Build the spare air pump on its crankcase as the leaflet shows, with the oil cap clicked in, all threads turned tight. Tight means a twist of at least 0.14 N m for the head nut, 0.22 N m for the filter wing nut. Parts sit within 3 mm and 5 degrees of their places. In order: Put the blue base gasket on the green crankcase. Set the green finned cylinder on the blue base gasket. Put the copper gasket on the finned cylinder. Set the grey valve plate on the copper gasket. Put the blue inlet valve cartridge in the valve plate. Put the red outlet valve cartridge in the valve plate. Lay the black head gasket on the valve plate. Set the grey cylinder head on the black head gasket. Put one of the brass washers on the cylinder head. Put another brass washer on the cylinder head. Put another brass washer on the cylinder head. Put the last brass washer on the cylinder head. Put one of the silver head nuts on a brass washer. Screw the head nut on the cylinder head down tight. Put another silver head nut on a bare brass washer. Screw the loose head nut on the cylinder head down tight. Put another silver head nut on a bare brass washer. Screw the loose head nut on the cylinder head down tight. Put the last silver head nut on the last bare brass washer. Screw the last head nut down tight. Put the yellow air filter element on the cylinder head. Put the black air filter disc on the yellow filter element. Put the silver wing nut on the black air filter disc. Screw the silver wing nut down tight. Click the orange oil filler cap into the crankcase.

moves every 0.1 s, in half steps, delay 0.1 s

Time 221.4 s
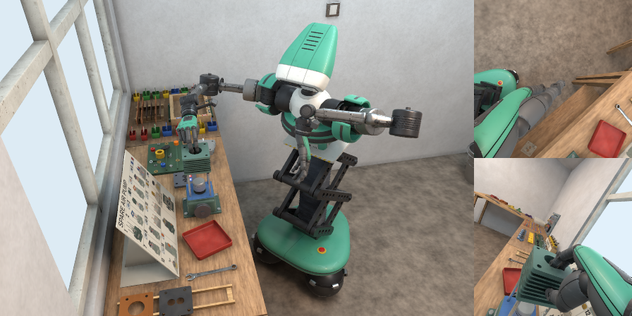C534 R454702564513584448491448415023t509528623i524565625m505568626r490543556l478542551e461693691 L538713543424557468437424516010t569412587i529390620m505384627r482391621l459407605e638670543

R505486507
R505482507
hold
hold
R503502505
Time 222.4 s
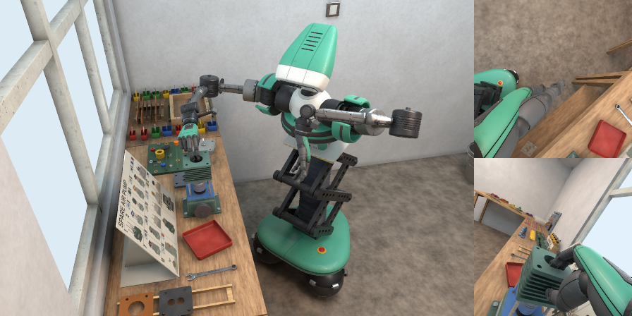C534 R454714564513584447491448415023t509528623i524565625m505568626r490543556l478542551e461696693 L538713543424557468437424516010t569412587i529390620m505384627r482391621l459407605e638670543

R503514505
R503510505
R505512504
R503518505
R503522505
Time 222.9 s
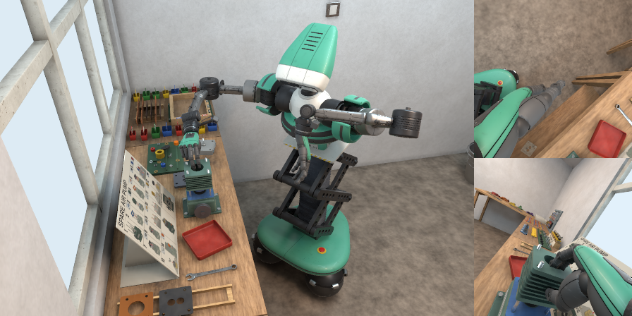C534 R454723564513584448491448415023t509528623i524565625m505568626r490543556l478542551e461699693 L538713543424557468437424516010t569412587i529390620m505384627r482391621l459407605e638670543

R503522505
R505514504
R505504504
hold
R503484505
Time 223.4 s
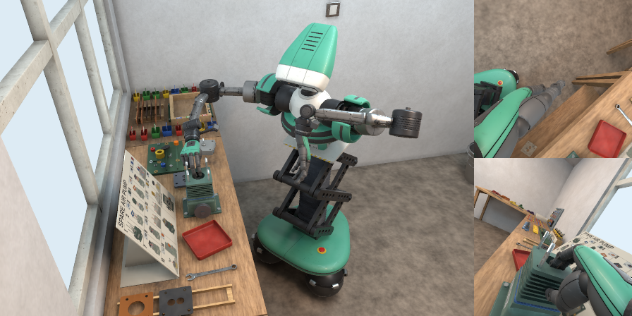C534 R454731564513584448491448415023t509528623i524565625m505567626r490543556l478542551e461702693 L538713543424557468437424516010t569412587i529390620m505384627r482391621l459407605e638670543

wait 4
R502484503
hold
hold
hold
R506494501500500500500t505525492i498489497m500488495
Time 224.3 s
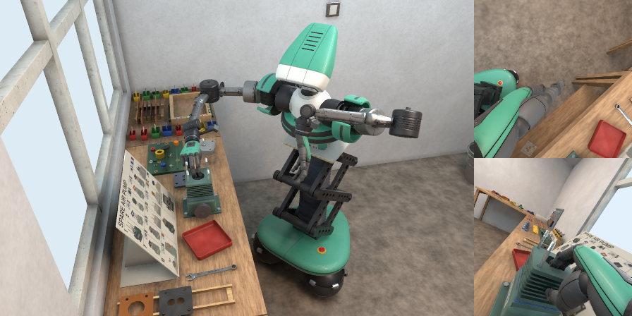C534 R454731564513584447491448415023t509528623i524565625m505567626r490543556l478542551e461702693 L538713543424556468437424516010t569412587i529390620m505384627r482391621l459407605e638670543

R506492501t501500500i500499500m500499500
R504482502t500499500i500501500m500501500
R504474502t501499500i500502500m500502500e502488506
R502472503t501500500i500503500m500503500
R501460502t501499500i500503500m500503500
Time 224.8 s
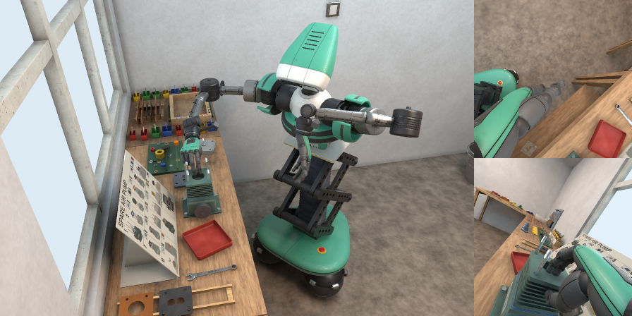C534 R454725564513584447491448415029t509524624i524567625m505570626r490543556l478542551e461699693 L538713543424556468437424516010t569412587i529390620m505384627r482391621l459407605e638670543

R501450502500500500500t503493500i500509500m500507499r500499504l500499501
R500440500t504490500i500510500m501508499l501498505
R501446502t504493500i500507500m501505499r500498507l500499504
R501458502t503497500r500500504l500499503
R501478502r500500503l500500502
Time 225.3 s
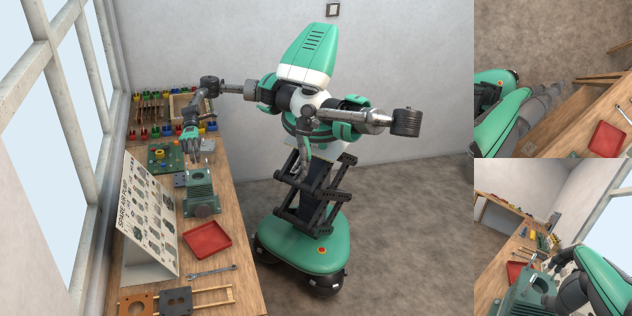C534 R454712565513584447491448415047t514516624i524577625m506578625r490541562l478540555e461696693 L538713543424556468437424516010t569412587i529390620m505384627r482391621l459407605e638670543

Ri499500500r500500502
Rt501501500l501500502
Rr500500502
Rr500499501l500500502
Rr500499501l500500502
R500500500r500499501
R497502500
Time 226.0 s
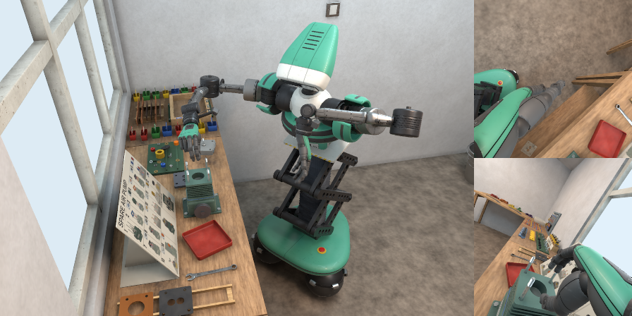C534 R454712565513584447491448415046t515516624i523577625m506577625r490540566l478539559e461696693 L538713543424556468437424516010t569412587i529390620m505384627r482391621l459407605e638670543

R497502500
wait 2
Ri500501500
Rt509505501i502510500m500504501r500500501
Rt535523496i504529497m501521503r500499514l501498505
Rt551545482i508551484m500548497r496522546l497506528
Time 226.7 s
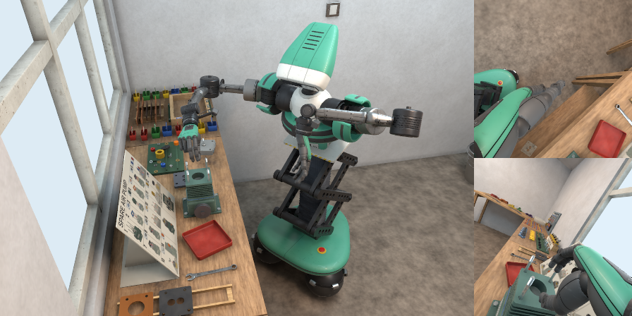C534 R454712564513584447491448415049t527522625i525589625m506584627r490539569l479539560e461696693 L538713543424556468437424516010t569412587i529390620m505384627r482391621l459407605e638670543

Rt540563465i508552474m500562482r490572549l485540544
Rt523554466i506538473m499555471r488602516l470575524
Rt504532477i503520481r491583486l474576494
Rt500512490m499514486r496541475l488545482
Rt498505497r499514486l499516486
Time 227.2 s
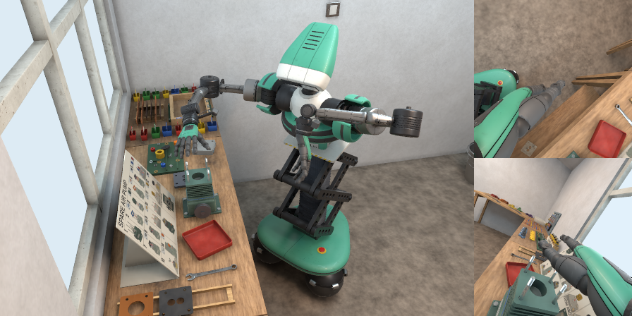C534 R454712564513584447492448415050t570584589i534645595m506654601r478640603l451614592e461696692 L539713543424556468437424516010t569412587i529390620m505384627r482391621l459407605e638670543

Rt498502499l501506494
R501488502m500501499l501503496e502508499 L501488502e495518489
R504468502498500501500e504518495 L502470503498500501500e491526480
R502452503e508516490 L504456502e489518481
R500448503e511510485 L503450500e488508486
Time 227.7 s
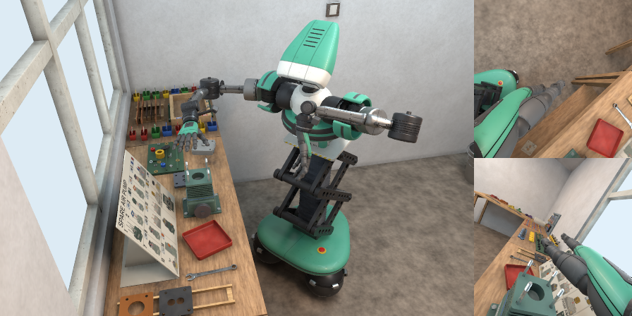C534 R454707564512584446492447416049t569587587i534646593m505657597r477647595l451623582e461698692 L538708543424556468437424516010t569412587i529390620m505384627r482391621l459407605e637673541

R498454501e513510481 L500454500e486506490
R497466500e517514479 L499464498e485508493
R496484498502502499500e516524477 L498482497502500499500e484520494
R496500498e511532480 L498498497e485528493
Re504524488 L499506498e489522495
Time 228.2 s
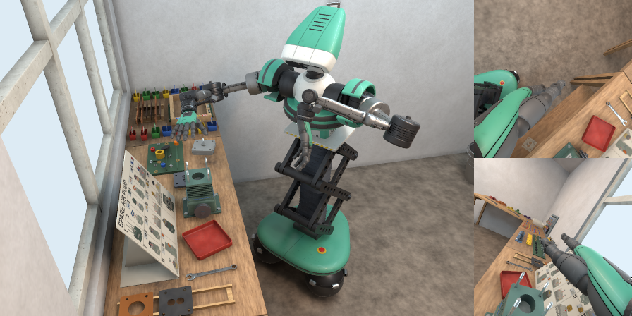C534 R454698565512584447491448415049t569587587i534646593m505657597r477647595l451624582e465701687 L539699543424556468437424516010t569412587i529390620m505384627r482391621l459407605e633675539

hold
hold
hold
B500501499
B503505496
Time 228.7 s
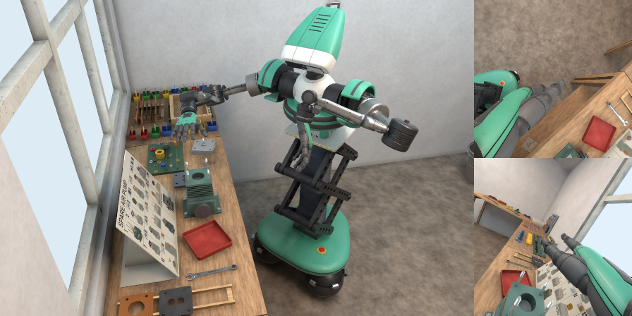C534 R454699565512584447491448415049t569587587i534646593m505657597r477647595l451624582e466704686 L538699543424556468437424516010t569412587i529390620m505384627r482391621l459407605e632678538

B507512491
B511519485
B514525479
B518532474
L502500499500500500500 B522538469
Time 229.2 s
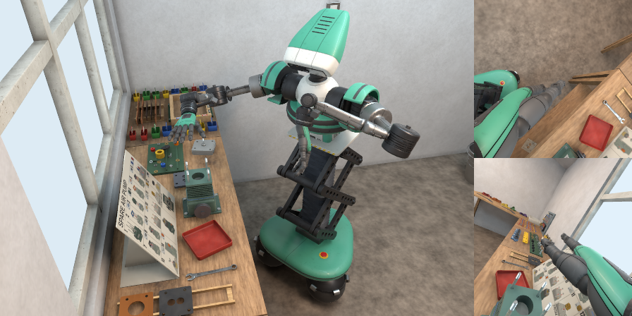C534 R452699562509584446487448416049t569587587i534646593m505657597r477647595l451623582e469704683 L536699536422556472438424519010t569412587i529390620m505384627r482391621l459407605e630678528

B525543465
B528547461
B531551457
B534555454
B535558452
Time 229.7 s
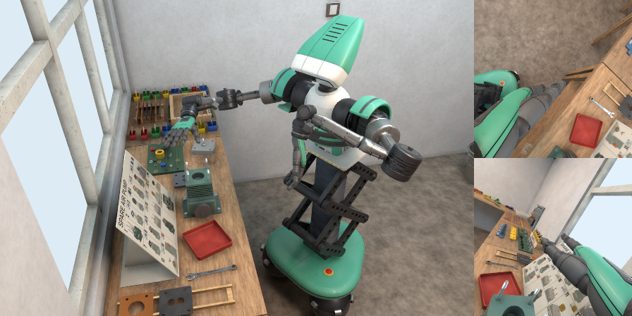C534 R447699553501584445474447419049t569587587i534646593m505657597r477647595l451624582e485704669 L526699514419556485442424529010t569412587i529390620m505384627r482391621l459407605e616678489

B536559451
B537560449
L498498501 B538561449
B538562449
B537561450
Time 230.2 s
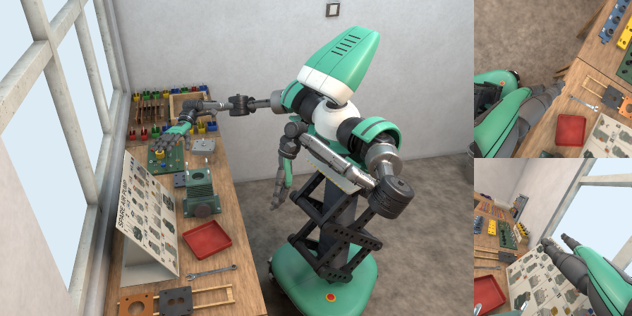C534 R440699544490584446459448426049t569587587i534646593m505657597r477647595l451623582e498704651 L509699491417556500448424539010t569412587i529390620m505384627r482391621l459407605e593678450

B536559451
B534556453
B532553456
B530549459
B527544463
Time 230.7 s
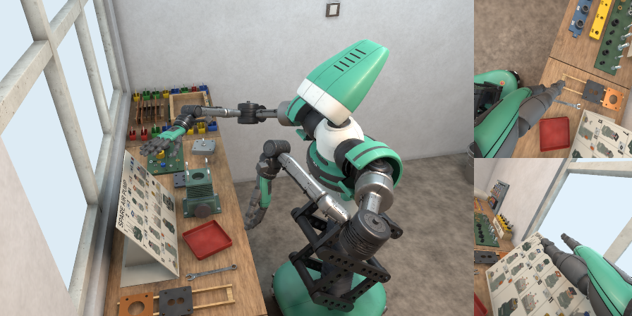C534 R431699537481584449447448434049t569587587i534646593m505657597r477647595l451624582e507704633 L491699473419556515456424547010t569412587i529390620m505384627r482391621l459407605e567678418

B523539467
B519534472
B516528477
B513522482
B509515488
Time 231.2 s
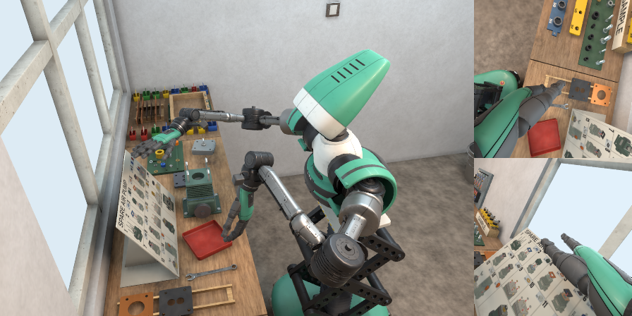C534 R426699534477584451441448439049t569587587i534646593m505657597r477647595l451623582e510704623 L479699465420556522461424551010t569412587i529390620m505384627r482391621l459407605e551678404

B504508494
hold
hold
hold
hold
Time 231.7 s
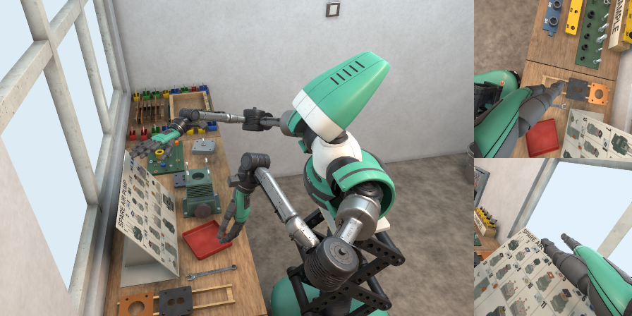C534 R426698534476584451440448440049t569587587i534646593m505657597r477647595l451624582e511704620 L478699464421556523461424552010t569412587i529390620m505384627r482391621l459407605e547678401

hold
hold
hold
hold
R507506485496508491500i500495506m500494507r500496504l501494507 L492504499500504500500
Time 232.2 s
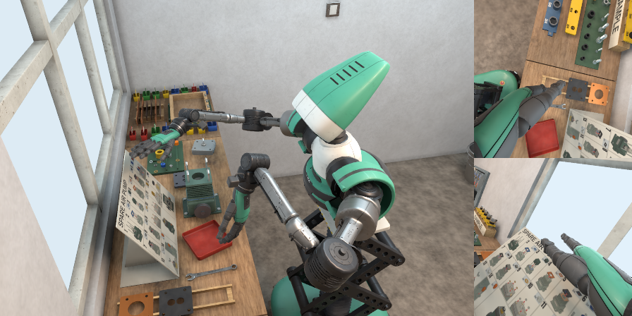C534 R425699534476584451440448440049t569587587i534646593m505657597r477647595l451623582e511704620 L477699464421556523461424552010t569412587i529390620m505384627r482391621l459407605e547678401

R510514469493518483500i499490511m500488513r501490510l503490512 L482508495500506500500
R512518458491522477500i499490511m500489512r501491509l503489512 L474514491500508500500
R514520454489524474500i498489510m500487511r501494505l503488510 L470516489500512500500
R516522453489526474500i498485511m500482513r501495503l503487508 L465520488501514502500
R516520453489526474500i498483511m500480512r501495503l504483509 L459520487501516502500
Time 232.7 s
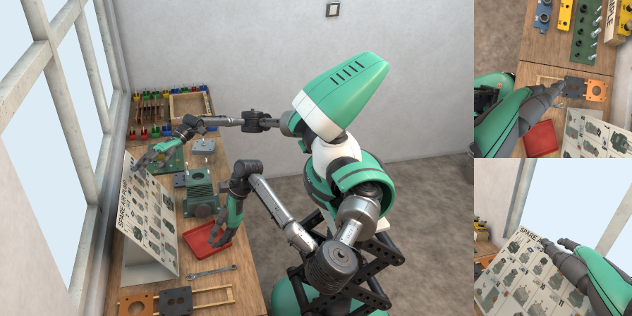C534 R429703524483584448422457456035t569587587i532633607m505642613r479633610l455609597e510705618 L471702462423556530466424555010t569412587i529391620m505384627r482391621l459407605e547680400

R516520453488526472500i497479510m500488507r501494503l502491505 L458522485500516500500
R515520451488526472500i499489505m500488506r501493503l502492504 L455522485500516500500
R515522451491526472500i499492503m500490504r501492503 L455524485501516502500
R516522453491526472500r501491502 L456522486501518502500
R516520453489526474500i500499501m501500500r499505495l500501499 L456522486500518500500
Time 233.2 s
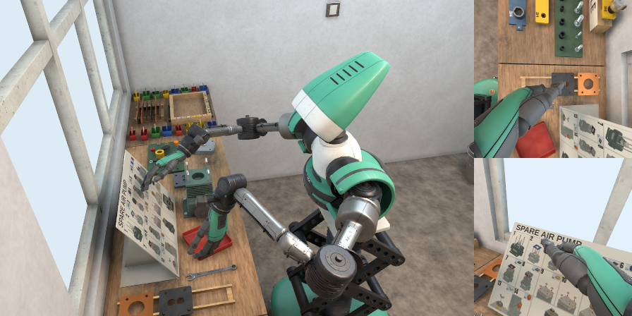C534 R433710510492582443404478483012t569587587i529611619m505618626r481616620l458594605e504709608 L458709459429555543476423559010t569412587i529391620m505384627r482391621l459407605e547684400

R516522453488526472500t499501499i499497501m500497501r499502498l500499500 L456522486500516500500
R516522453488526472500t497503499i499495502m500493502r500495502l501498501 L457524484501516502500
R516522450489526474500t496503498i499494502m500491503r501489505l501496501e484508455 L457524484501516502500
R516522450489524474500t495503498i499495502m500493502r501492503 L457522484501516502500
R517522451489524474500t503498501i501504499m500505499l500501499 L457522484501516502500
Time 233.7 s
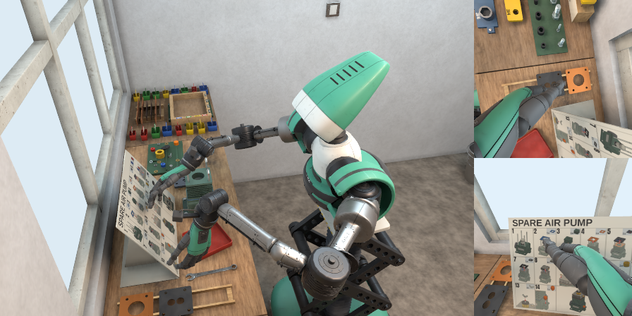C534 R437715498496577436400500505003t565590586i528605621m506611629r481611621l459591605e501712599 L448715456435555553485422561010t569412587i529391620m505384627r482391621l459407605e545686401

R517522451491526472500i501505498m500507498 L457522484498516501500
R516522450491526472500t504497501 L458522485498516501500
R518522449489524474500 L457524484501514502500
R519524450488524472500 L457524484501514502500
R517522451489526474500 L457522484500516500500
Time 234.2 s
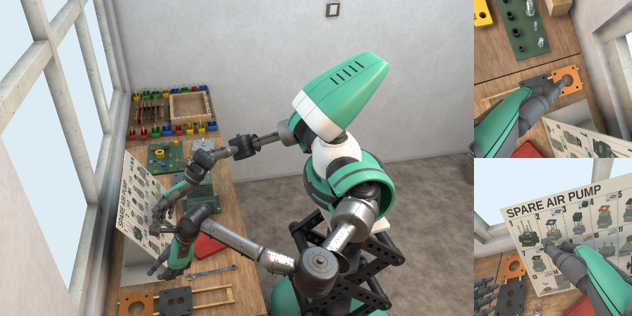C534 R442721484500570429407526527010t568588586i529609620m506617627r481610621l459593604e498715584 L436722452444554563495422562010t569412587i529390620m505384627r482391621l459407605e540689405

R516522450489526474500 L455522485500516500500
R518522449489526474500e499502447 L457522484501516502500
R519522450489524474500 L457522484501516502500
R519522450491524472500 L455520485501516502500
R519524450491524472500 L455522485500514500500
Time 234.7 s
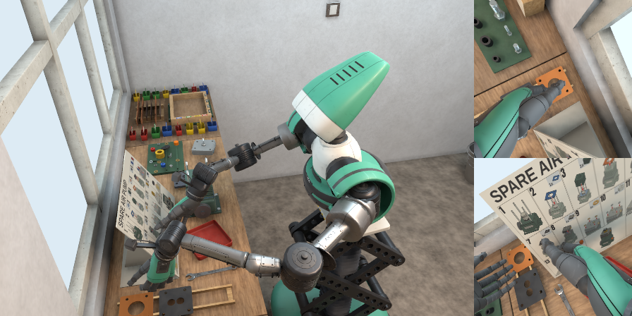C534 R446727470499563422426551543011t569588586i529609620m506617627r481610621l459593604e498717570 L425728448454553571505421561010t569412587i529390620m505384627r482391621l459407605e532692411

R517522451489526474500 L458522485498514501500
R517522451489526474500 L461520486498514501500
R519522450488526472500e510496452 L468516488501512502500
R519522450489524474500e503484462 L472514491501508502500
R516518457491520477500e499478471 L478510493498506501500
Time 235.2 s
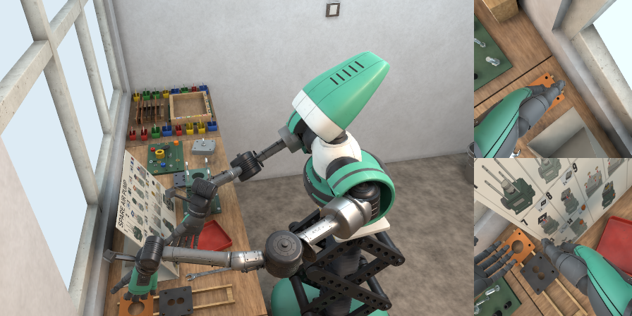C534 R451733455494555416456574551011t569588586i529609620m506617627r481610621l459593604e501717554 L414734444464552578514421559010t569412587i529390620m505384627r482391621l459407605e521693425

R513514466493516483500e498480480 L485506496498504501500
R509506482496510491500e499488488 L493502497500502500500
hold
L500498500
hold
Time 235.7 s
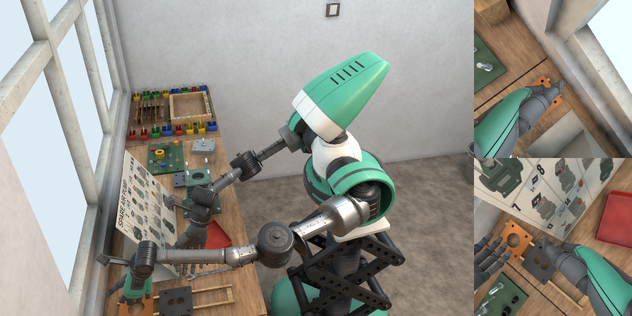C534 R453735451492552415467579552011t569588586i529609620m506617627r481610621l459593604e501714551 L412735444466552578515421559010t569412587i529390620m505384627r482391621l459407605e518692430

hold
L501522502
L502544503
L502550503
L501542502500502500500
L506528501
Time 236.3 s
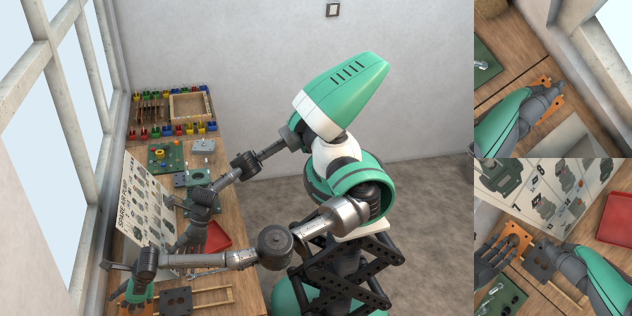C534 R453735451492553415466579552011t569588586i529609620m506617627r481610621l459593604e501714551 L412743444466552578515421559010t569412587i529390620m505384627r482391621l459407605e518696430

L514516502
L521506502
L525502504
L528500505
L529498504r499499500
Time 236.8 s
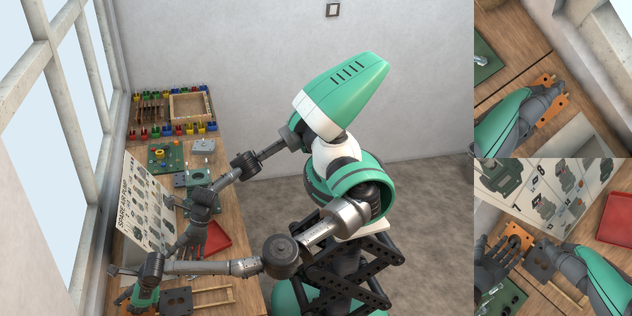C534 R453735451492552415466579552011t569588586i529609620m506617627r481610621l459593604e501714551 L416747445466552578516421559010t569412587i529390620m505384627r483391621l459407605e522698424

L535500505500500500500
L543500506
L550500509r498500499
L553498509
L553500509e543494460
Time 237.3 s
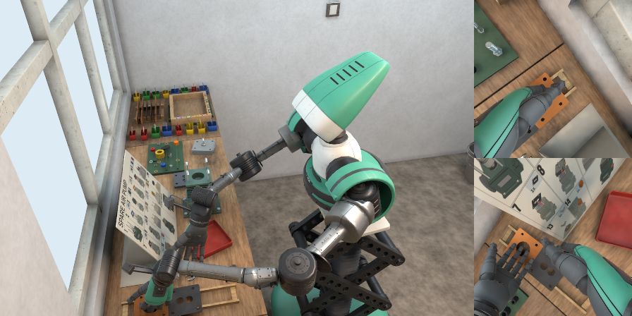C534 R453735451492552415466579552011t569588586i529609620m506617627r481610621l459593604e501714551 L427746447466552578516421560010t569412587i529390620m505384627r482391621l459407605e534700411

L552500508
L552498508
L552498508
L553498509
L553500509r500500501
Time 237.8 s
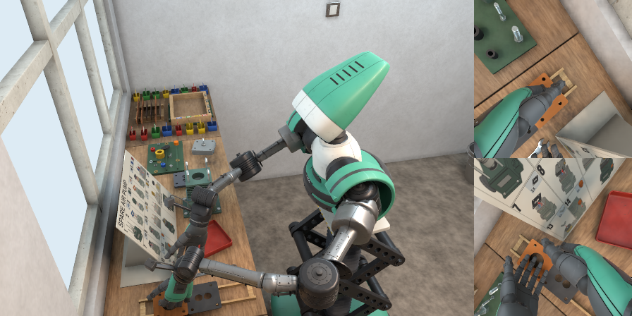C534 R453735451492552415466579552011t569588586i529609620m506617627r481610621l459593604e501714551 L441746449466552578516421560010t569412587i529390620m505384627r481390620l459407605e546699402

L552500508
L549498507
L533496506
L519490503r501500500
L507470500
